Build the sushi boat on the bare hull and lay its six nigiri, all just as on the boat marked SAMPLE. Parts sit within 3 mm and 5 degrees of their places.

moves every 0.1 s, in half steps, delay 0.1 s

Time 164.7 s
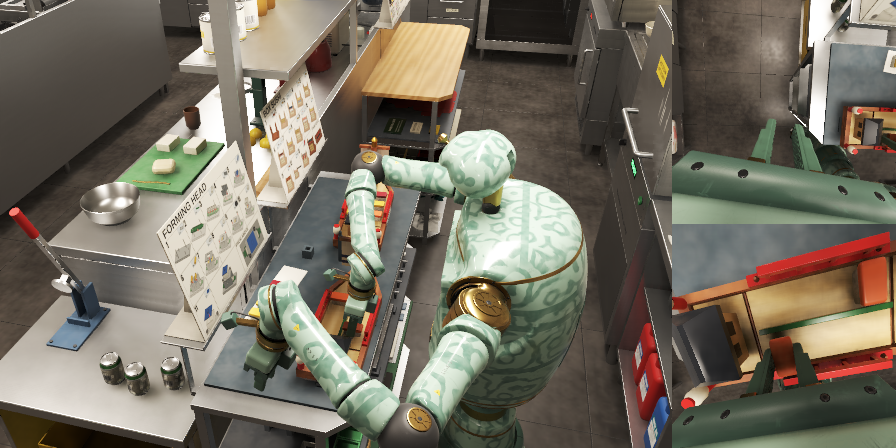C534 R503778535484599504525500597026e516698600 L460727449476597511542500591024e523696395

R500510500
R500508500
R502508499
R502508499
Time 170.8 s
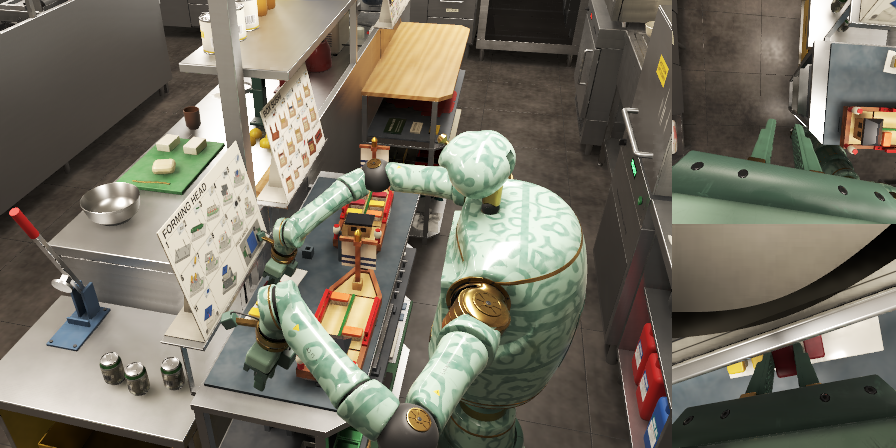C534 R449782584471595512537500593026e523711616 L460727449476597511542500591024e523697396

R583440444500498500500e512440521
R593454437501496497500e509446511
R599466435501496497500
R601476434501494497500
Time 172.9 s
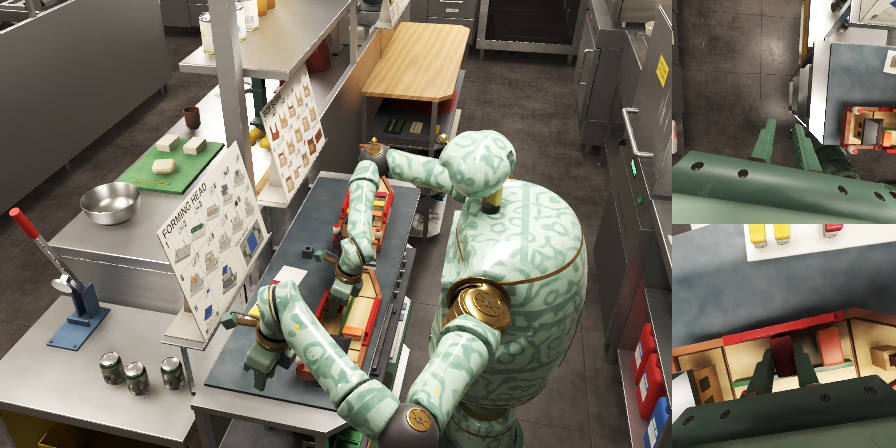C534 R491778553470595508525500597026e522700615 L460727449476597511542500591024e523696395

R501508502
R500508500
R502508499
R502508499
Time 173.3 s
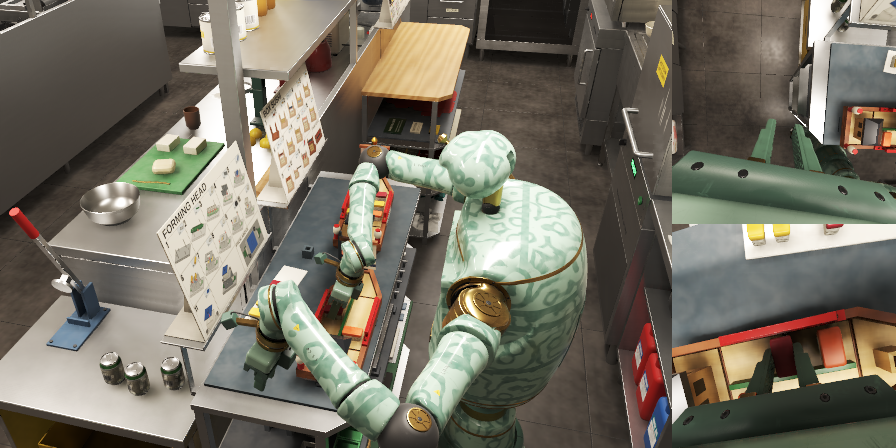C534 R491780554470595508525500597026e522701615 L460727449476597511542500591024e523696395

hold
hold
R500498500500500500515
hold
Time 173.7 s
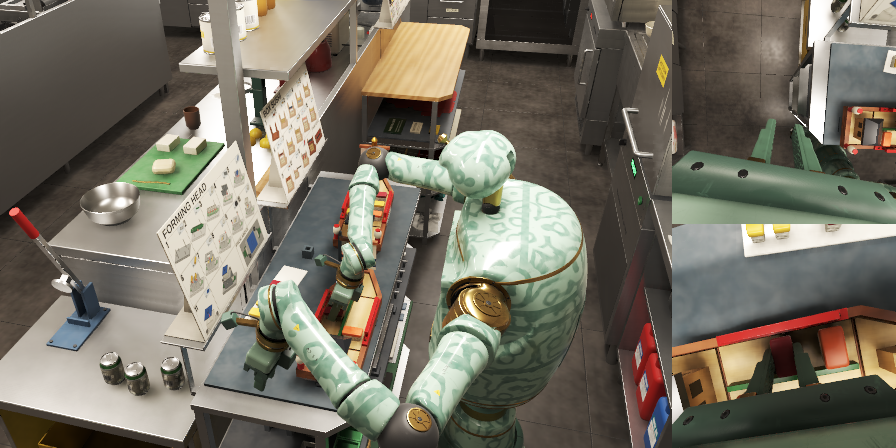C534 R491781553470595508525500597026e521702614 L460727449476597511542500591024e523696395

hold
hold
hold
R504490500
R511474499
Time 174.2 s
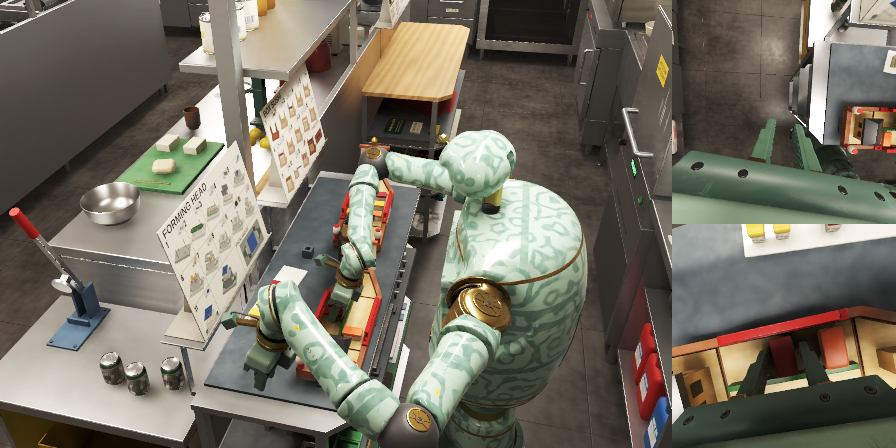C534 R491781553470595508525500597041e521702614 L460727449476597511542500591024e523696395

R514460497
R516454496
R512466498
R506484499
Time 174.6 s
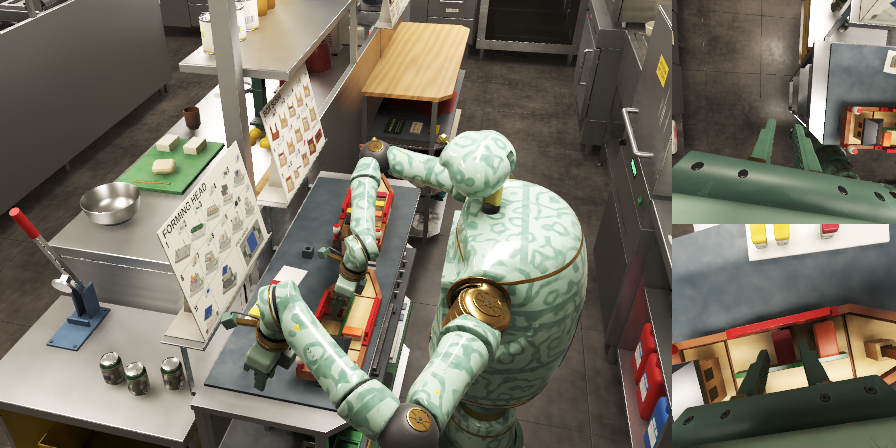C534 R494772553469595508525500597041e522695615 L460727449476597511542500591024e523696395

hold
hold
hold
Re498466485
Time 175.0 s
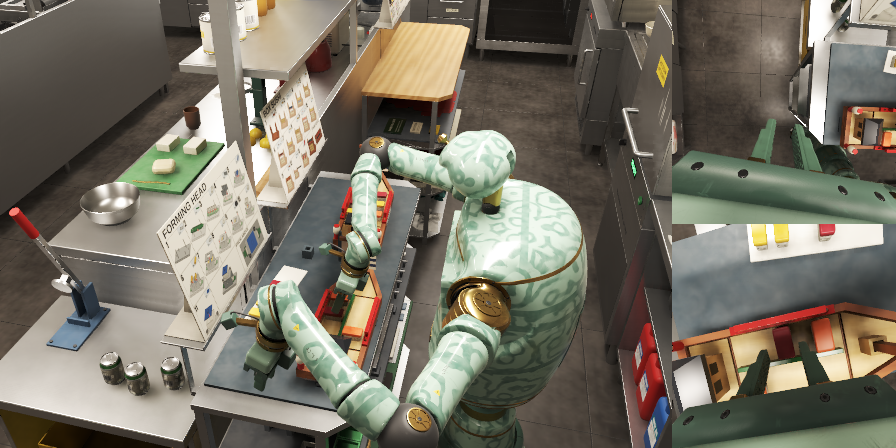C534 R494772553470595508525500597041e522695615 L460727449476597511542500591024e523696395

Re498440471
Re501426465
Re503426457
Re506430453
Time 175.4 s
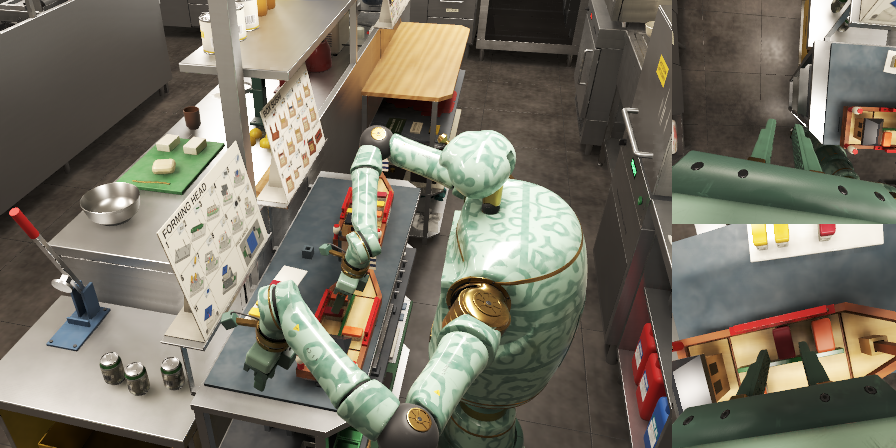C534 R494772553469595508525500597041e522684610 L460727449476597511542500591024e523696396

Re506448462
hold
hold
hold
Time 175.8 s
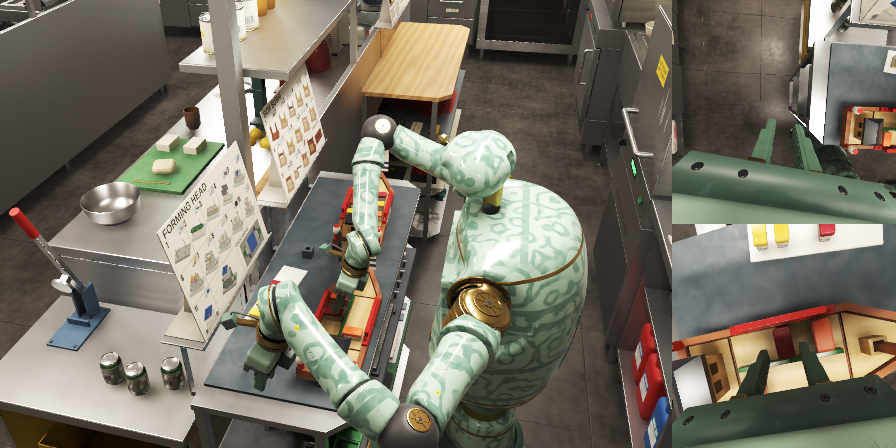C534 R494771553470595508525500597041e523674602 L460727449476597511542500591024e523696396

R478490506501502502497
R451484511502502503496
R425486517503504505500
R407494522503506505500
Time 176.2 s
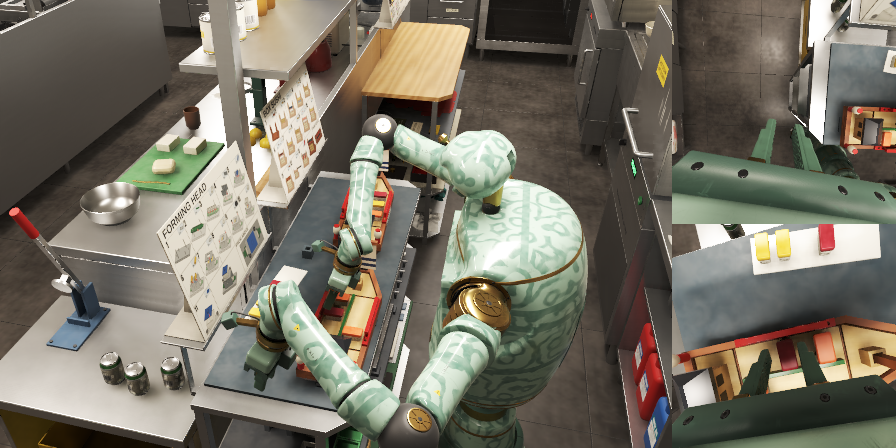C534 R485769555468594510527499596037e523674603 L460727449476597511542500591024e523696395

R400510522503506505500
R395524522504506507500
R399536520502508508500
R402542518499508507500
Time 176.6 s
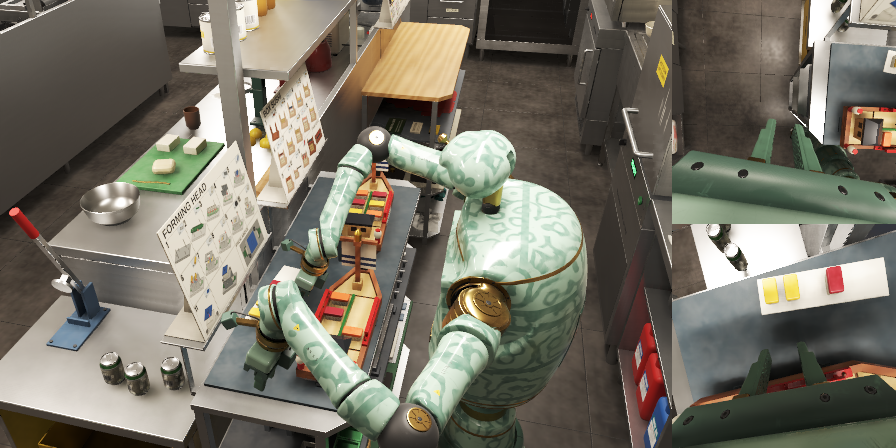C534 R462774560465593514533498595037e519685600 L460727449476597511542500591024e523696395

R412540515498506505500e480582484
R421536514500506504500e486578483
R439528514500506504500
R457518508498504505500
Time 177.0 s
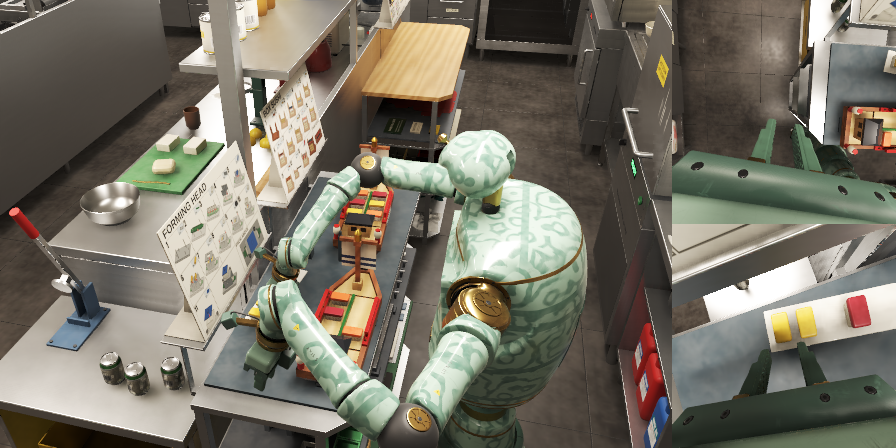C534 R447781563464592515537499593037e516697597 L460727449476597511542500591024e523696395

R479508503500502504500
R494500501
hold
hold
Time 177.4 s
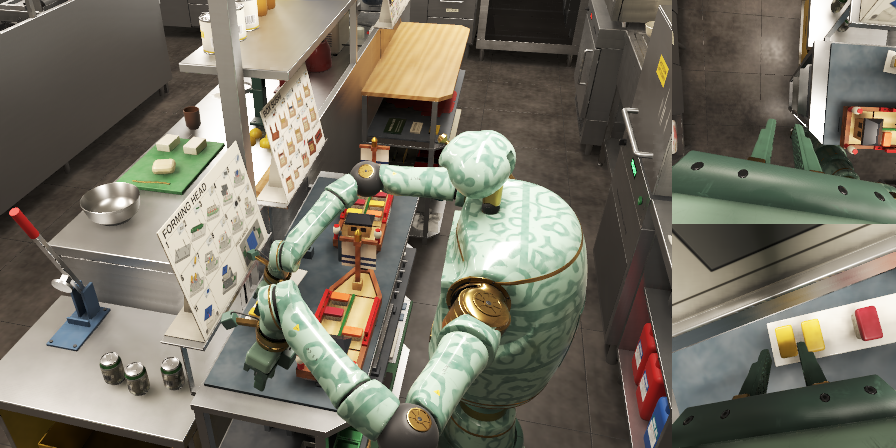C534 R443783563463591516538499592037e515702594 L460727449476597511542500591024e523696396

R500500500500500500505
hold
hold
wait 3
R502498499500500500497
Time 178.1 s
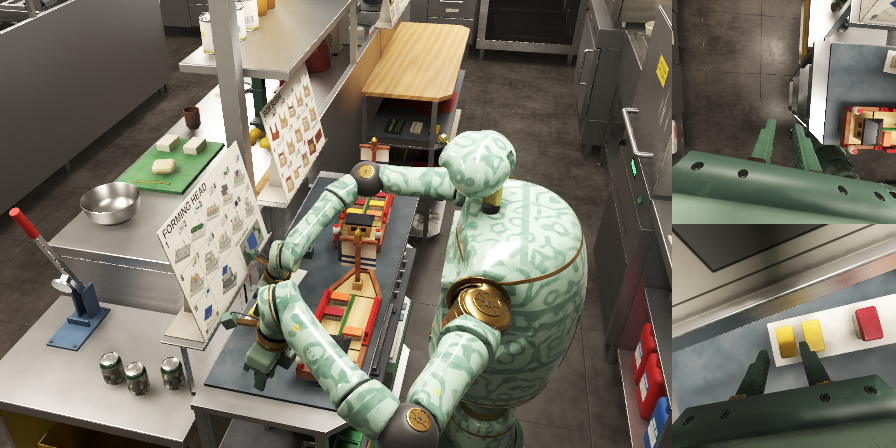C534 R442783563463591516538499592042e515702594 L460727449476597511542500591024e523696396

R503498501500500500496
hold
R500500500
R497506502
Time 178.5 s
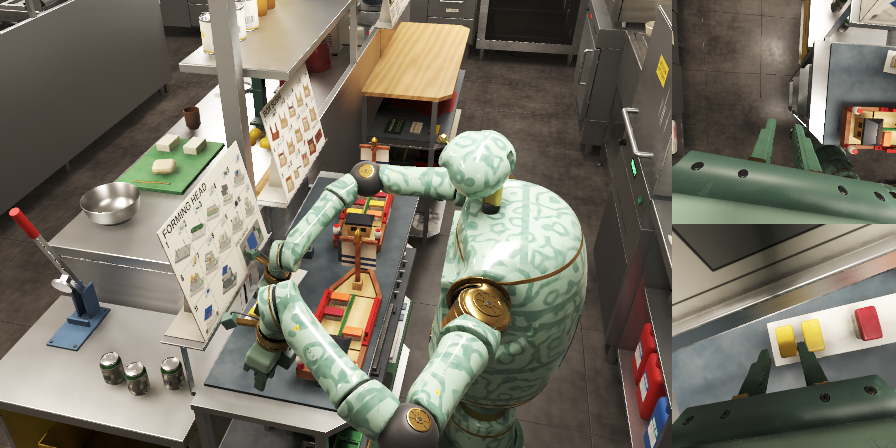C534 R443783563463591516538499592038e515702594 L460727449476597511542500591024e523696396

R494518506498498501500
R490528510
R487532510498498501497
R489530504500500500497
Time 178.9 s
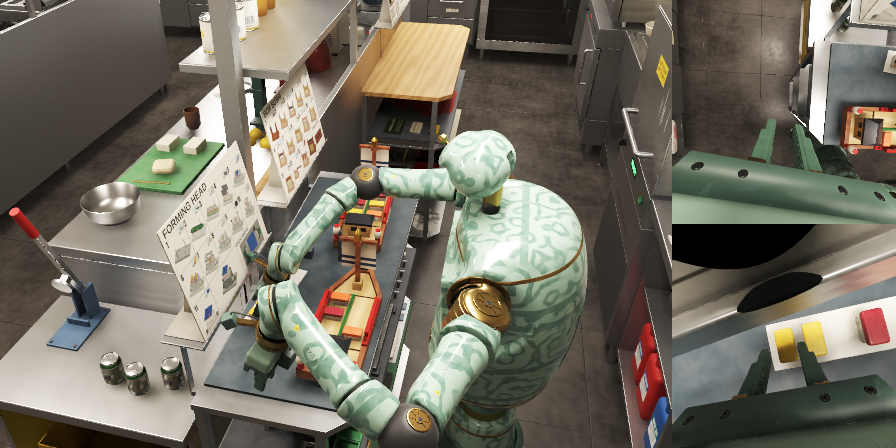C534 R441787565462591515537500593038e515707594 L460727449476597511542500591024e523696395

R492522502501500502500
R495512503
R497506504
hold
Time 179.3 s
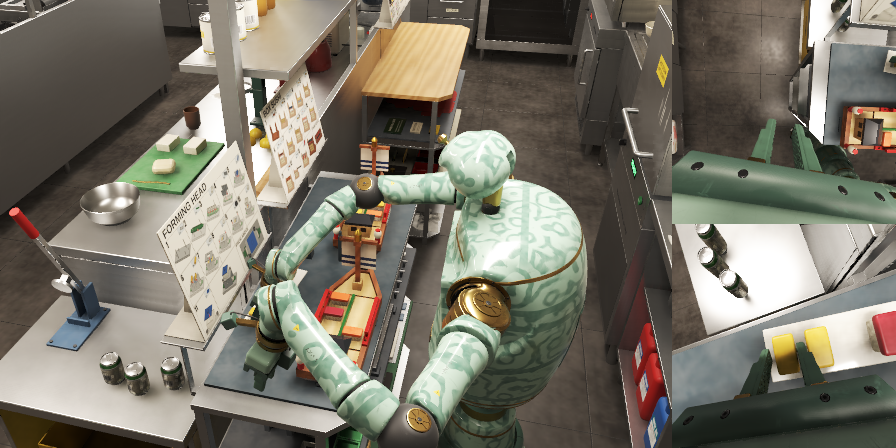C534 R439792565462591515537500593035e515710592 L460727449476597511542500591024e523696395

hold
hold
R502498499500500500497
R502498499500500500496
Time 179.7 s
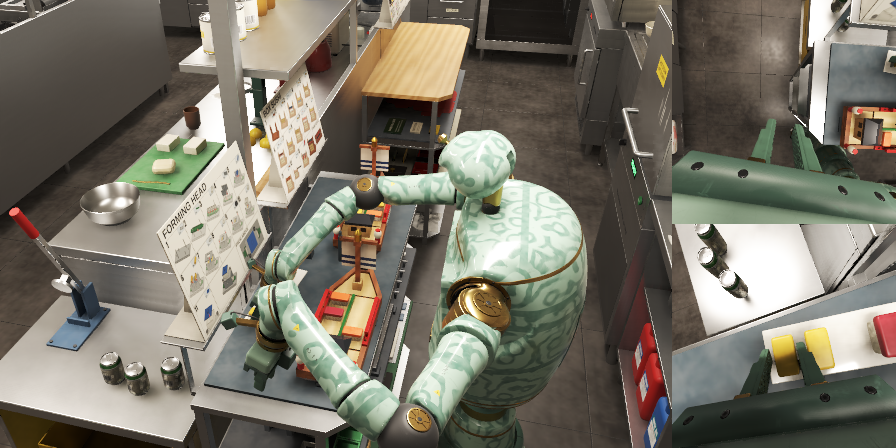C534 R439792566462591515537500593034e515711592 L460727449476597511542500591024e523696396

R500498500500500500497
hold
R502500499500500500497
hold
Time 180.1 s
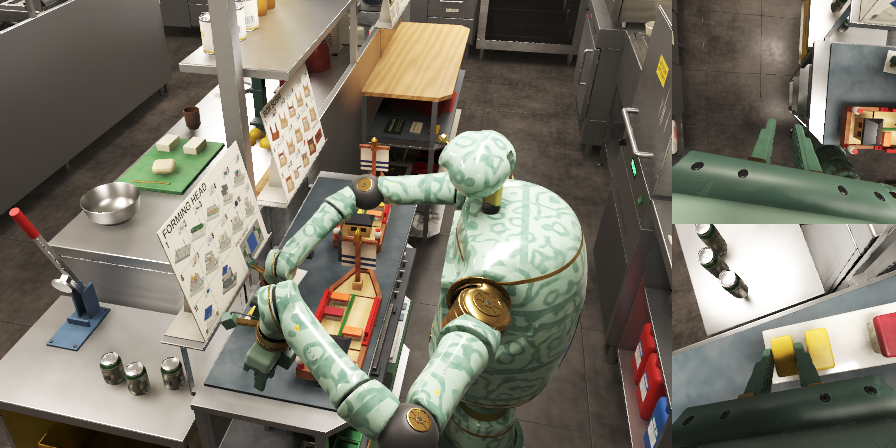C534 R439792566462591515537500593027e515711592 L460727449476597511542500591024e523696396

R502500499500500500497
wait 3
R501490502
R501474502
R514466492
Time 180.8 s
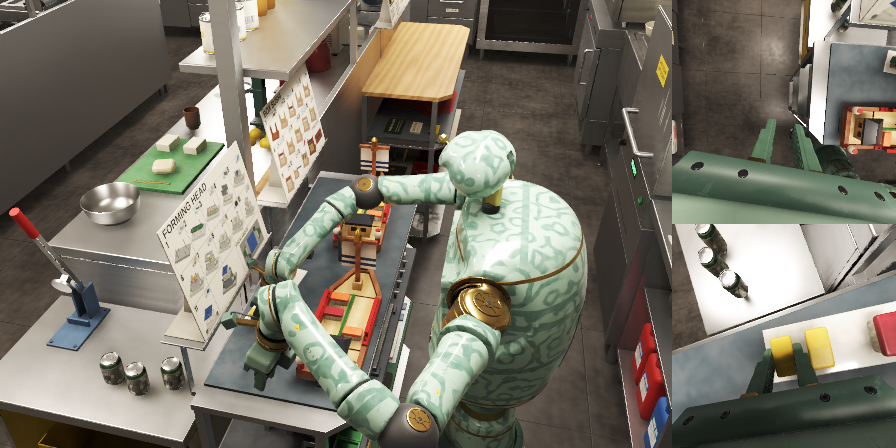C534 R439791566462591515537500593026e515709593 L460727449476597511542500591024e523696396

R539468476e502450512
R567472460501500502500
R587476447502498503500
R595466444
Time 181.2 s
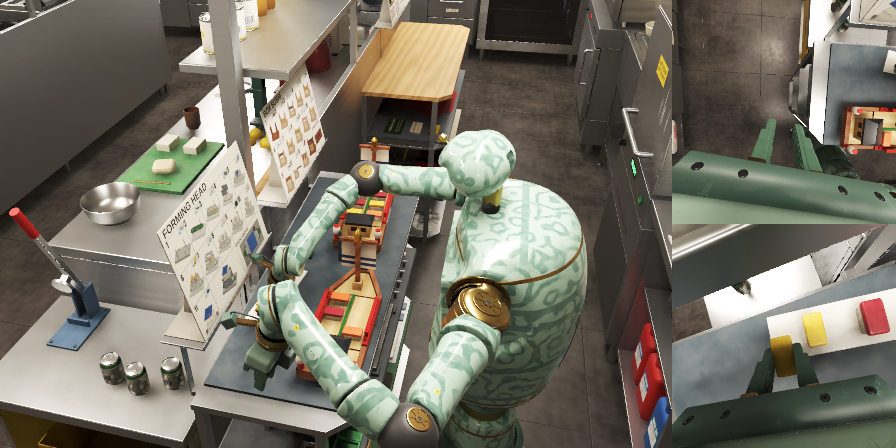C534 R449784559461591515537500593026e515697595 L460727449476597511542500591024e523696395

R591442449501496502500
R581422457502492499500
R574410465501490497500
R577430466500488496500
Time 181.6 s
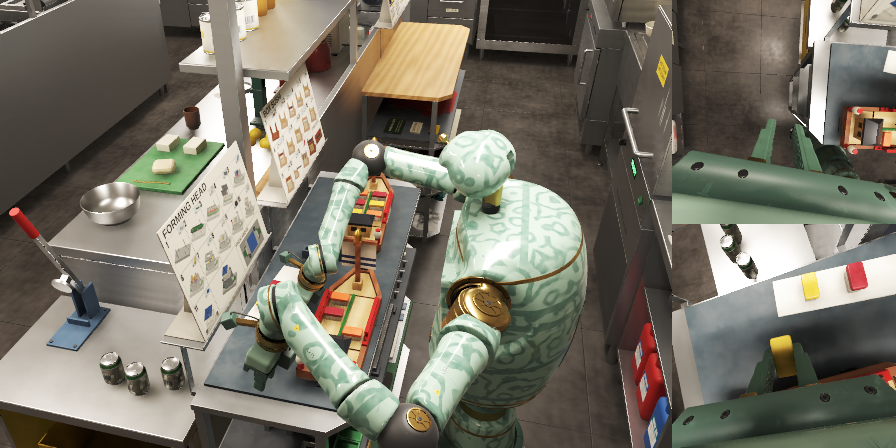C534 R465773549458590514533500594026e517685595 L460727449476597511542500591024e523696395

R589466459499488494500
R581508461500492496500
R561540470
R536554482499498498500
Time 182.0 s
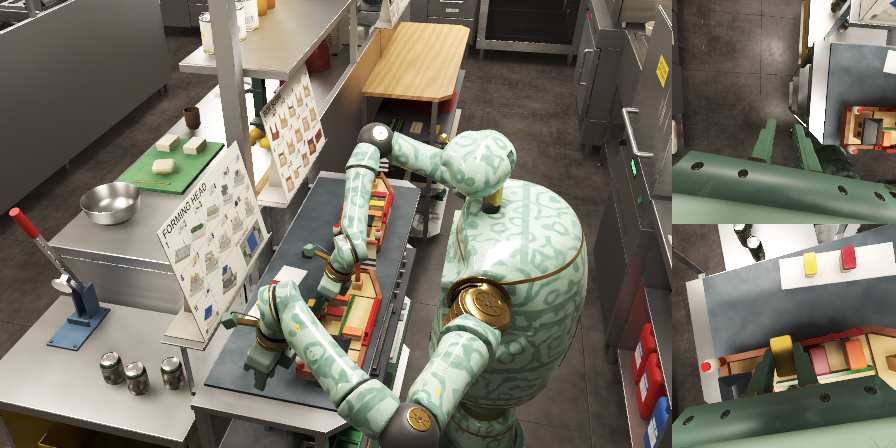C534 R484766541459591511525500597026e519677592 L460727449476597511542500591024e523696395

R516546491
R506532499499500498500
hold
R502502499
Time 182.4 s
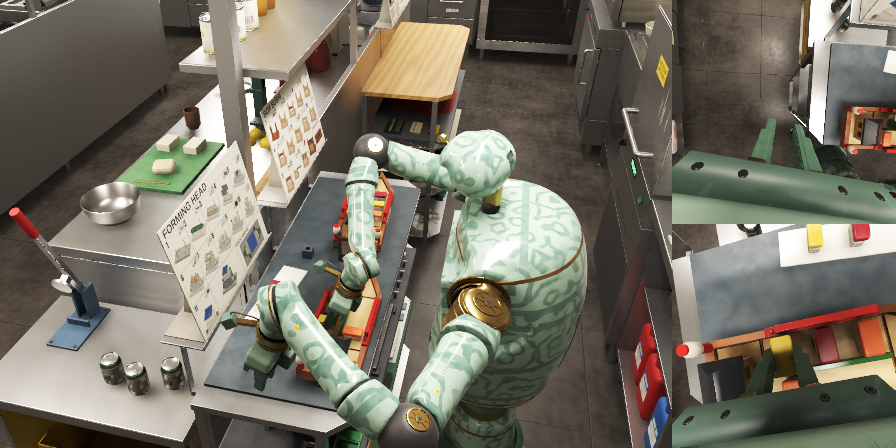C534 R487775539460591510525500597026e517681590 L460727449476597511542500591024e523696395

hold
hold
R500500500
R498504501
R498508501
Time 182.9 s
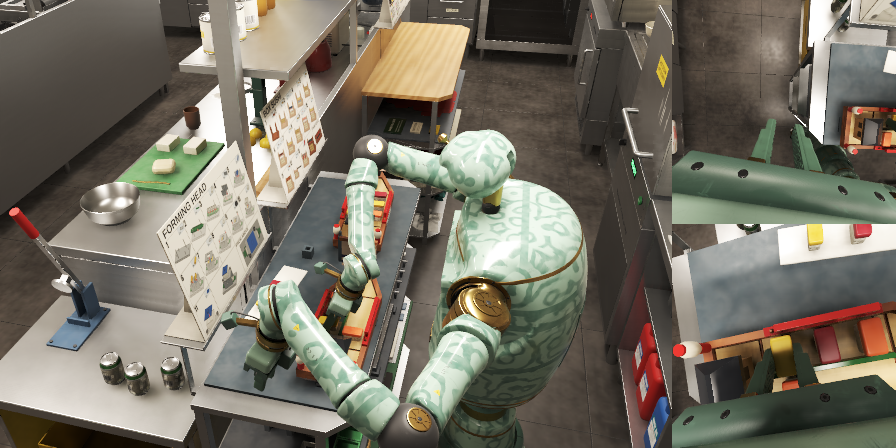C534 R487775539460591510525500597026e517681590 L460727449476597511542500591024e523696395

R501510502
R501510502
R500508500
R502508499
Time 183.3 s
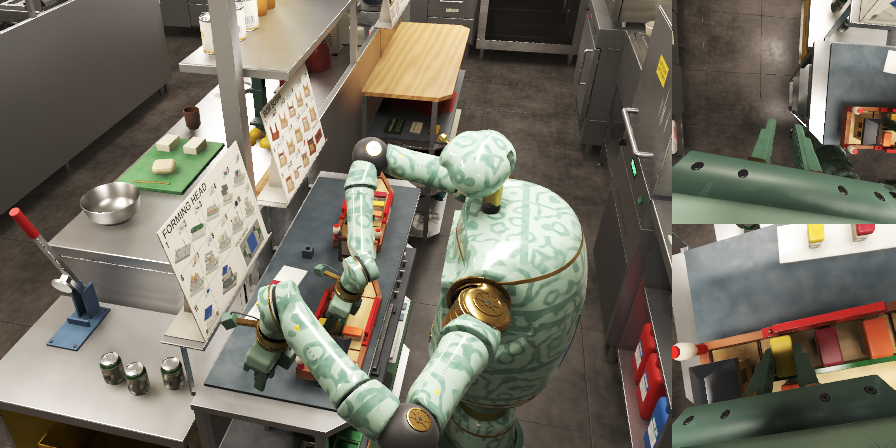C534 R487777539460591510525500597026e517683590 L460727449476597511542500591024e523696395

R503508501
R501508502
R500508500
R500508500
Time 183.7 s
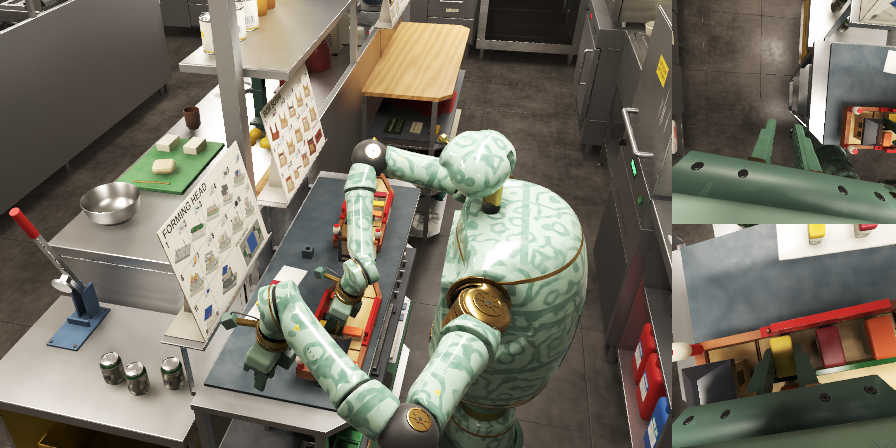C534 R487779539460591510525500597026e517685590 L460727449476597511542500591024e523696395

hold
R502500499
hold
hold
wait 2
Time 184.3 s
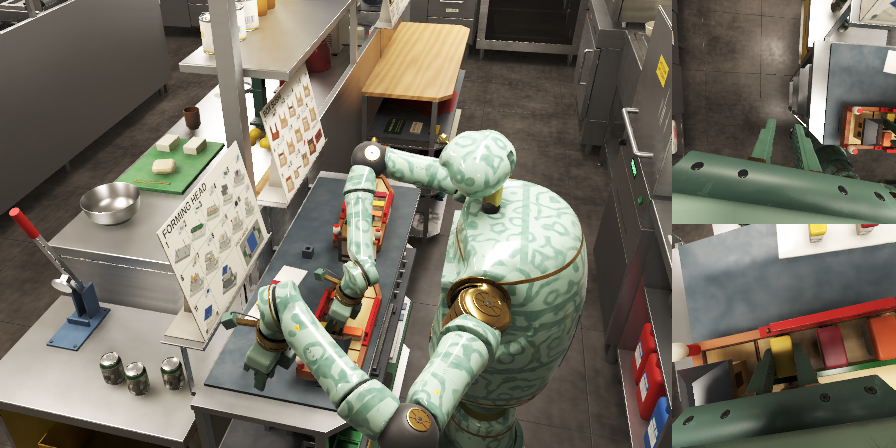C534 R487780539460591510525500597026e516685589 L460727449476597511542500591024e523696395

hold
hold
R500500500500500500521
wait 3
R504492500
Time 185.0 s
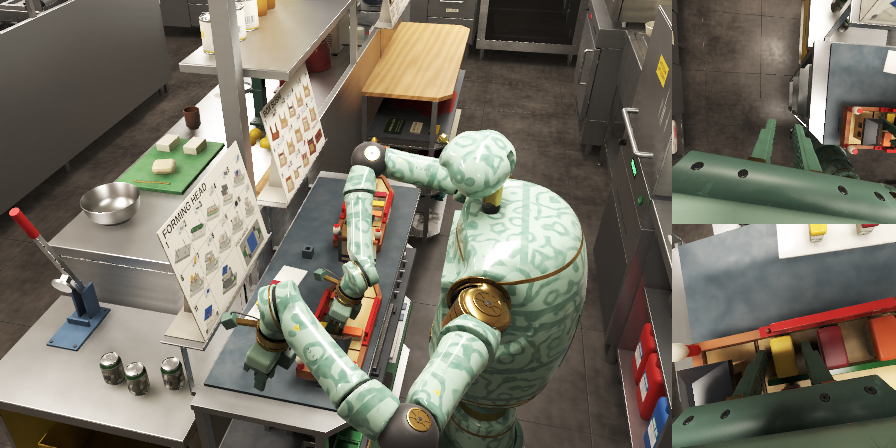C534 R487781539460591510525500597047e516686589 L460727449476597511542500591024e523696395

R514470497
R514450501
R495442516500502500500
R468448536500504500500
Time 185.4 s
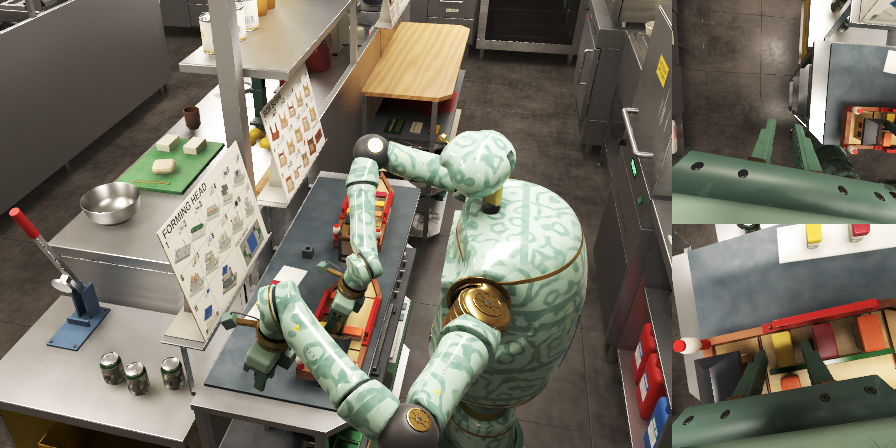C534 R489773539460591510525500597047e518681590 L460727449476597511542500591024e523696395

R438472553499504498500
R420498566499504498500
R417520572497504499500
R420536570498506501500
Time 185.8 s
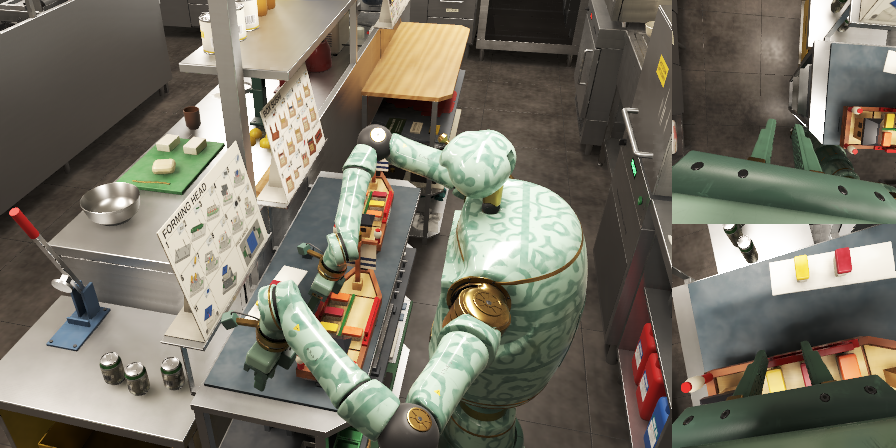C534 R473770553462592510528501596047e520682603 L460727449476597511542500591024e523696395

R428550568501510502500
R434556562503510501500
R437554556503510501500
R441546549502510503500
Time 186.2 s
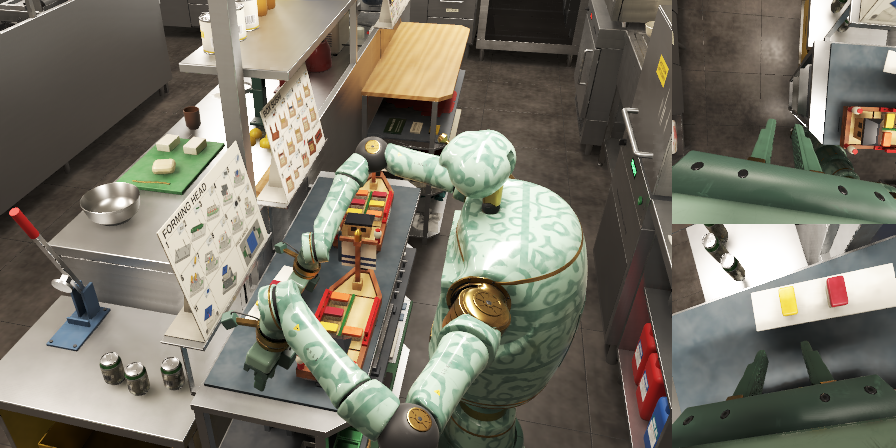C534 R459780566463592513534500594047e519691606 L460727449476597511542500591024e523696395

R453528535502506503500
R468516525501504502500
R485506511
R497502502
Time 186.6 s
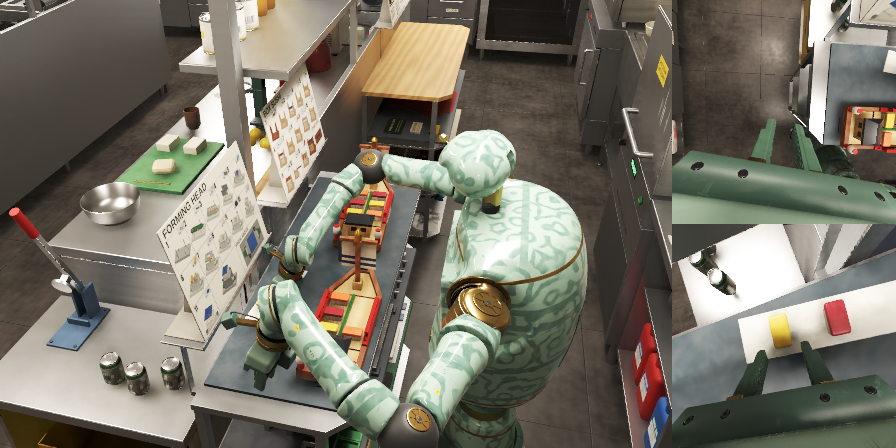C534 R450786573463592516539500592047e518699605 L460727449476597511542500591024e523696395

R500500500501500502500
hold
hold
R489506504
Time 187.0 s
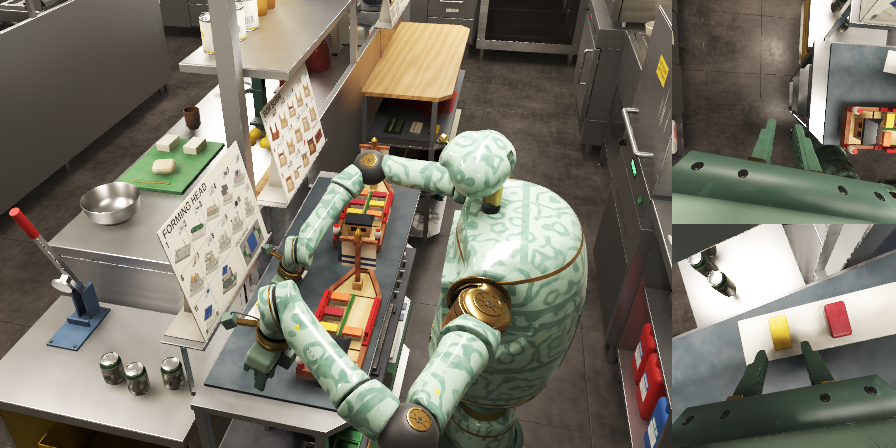C534 R450786573462591516539500592047e518700605 L460727449476597511542500591024e523696395

R475516509
R468520513
R467522514
R472516511
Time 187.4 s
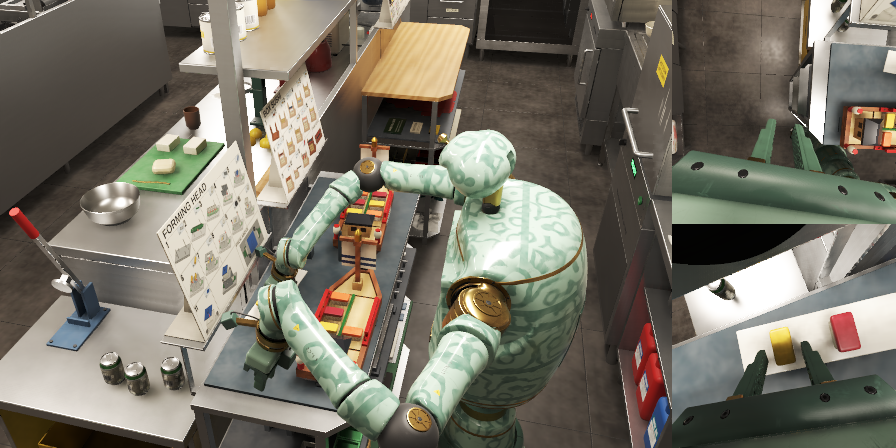C534 R444790576463591516539499592047e517706602 L460727449476597511542500591024e523696395

R480510509
R490506503
hold
hold
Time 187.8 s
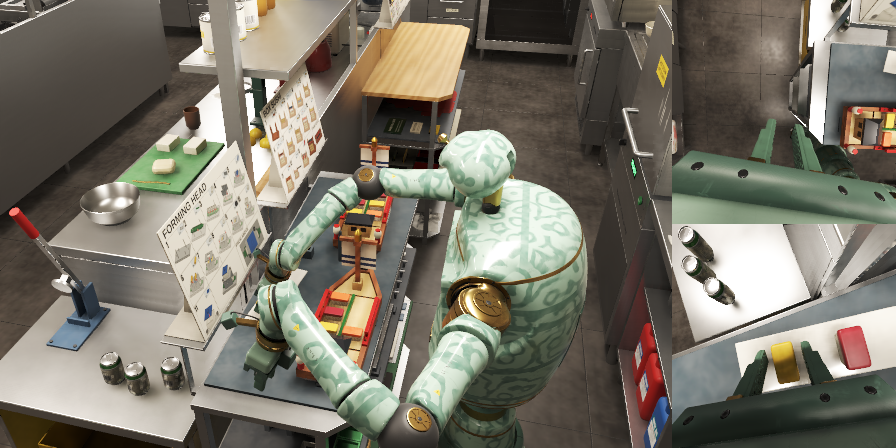C534 R441792577463591516539500592047e517709601 L460727449476597511542500591024e523696395

hold
Re498486492
Re495474482
Re494468476
Re493472474
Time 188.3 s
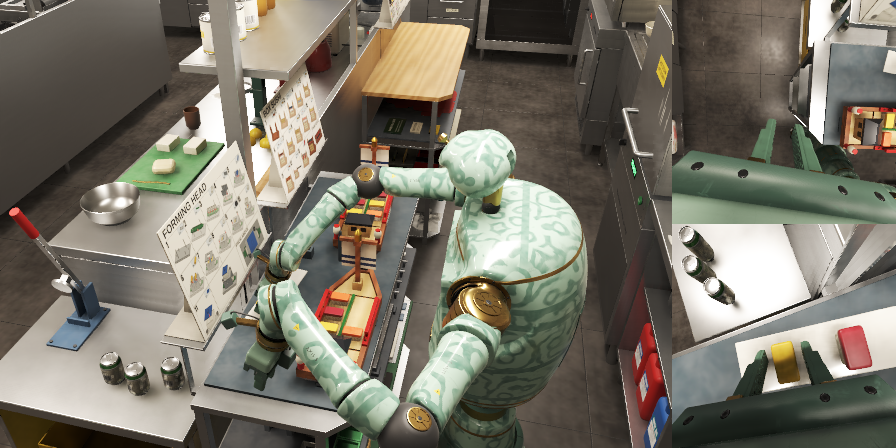C534 R441792577462591516539500592047e516706599 L460727449476597511542500591024e523696395

Re494472473
hold
hold
hold
